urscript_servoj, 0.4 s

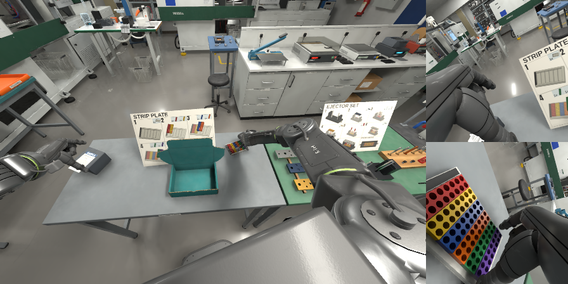R joints 67 37 -123 53 29 -24 71, 606 -397 20, 2 -35 -94, 100 6 0, 62, tips 13 -11 103, 13 89 104, 6 37 61, -8 34 53, -18 33 48. L joints 117 83 -124 131 40 -44 78, 497 275 355, 29 -22 -93, -96 -7 -29, 59, tips 13 10 103, 13 -86 105, 5 -36 62, -9 -34 56, -18 -33 50. Torso joints 907. Base. Head -19 50. Camera 127 -25 723, 60 -21 -77, -33 -95 0
servoj([1.1710, 0.6530, -2.1387, 0.9271, 0.5124, -0.4197, 1.2393]) # right
rq_move(60) # right
set_thumb([0.013, -0.011, 0.103]) # right
set_index([0.013, 0.089, 0.104]) # right
set_middle([0.006, 0.037, 0.061]) # right
set_ring([-0.008, 0.034, 0.053]) # right
set_little([-0.018, 0.033, 0.048]) # right
servoj([2.0375, 1.4435, -2.1669, 2.2872, 0.7058, -0.7711, 1.3589]) # left
rq_move(69) # left
set_thumb([0.013, 0.010, 0.103]) # left
set_index([0.013, -0.086, 0.105]) # left
set_middle([0.005, -0.036, 0.062]) # left
set_ring([-0.009, -0.034, 0.056]) # left
set_little([-0.018, -0.033, 0.050]) # left
set_torso([0.907])
set_base([0.000, 0.000, 0.0000])
set_head([-0.3320, 0.8741])

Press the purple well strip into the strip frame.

servoj([1.2122, 0.7031, -2.1463, 1.0310, 0.5199, -0.4724, 1.2301]) # right
set_thumb([0.013, -0.011, 0.104]) # right
set_index([0.013, 0.090, 0.104]) # right
set_middle([0.006, 0.037, 0.062]) # right
set_ring([-0.008, 0.034, 0.055]) # right
set_little([-0.018, 0.033, 0.049]) # right
rq_move(70) # left
set_thumb([0.013, 0.010, 0.104]) # left
set_index([0.013, -0.089, 0.104]) # left
set_middle([0.005, -0.037, 0.061]) # left
set_ring([-0.009, -0.034, 0.055]) # left
set_base([0.000, 0.000, 0.0002])
set_head([-0.3309, 0.8741])
